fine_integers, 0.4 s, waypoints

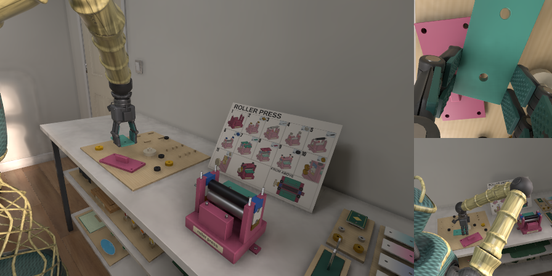R 580 53 93, 1 -1 -100, 91 42 1, 55. Base. Camera 634 -856 442, 30 89 -35, 95 -29 7
58013,5263,9346,16841,26385,-19,5537,0,0,0

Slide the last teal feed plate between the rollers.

63841,-8360,12844,16912,26020,62,4053,18,1,2
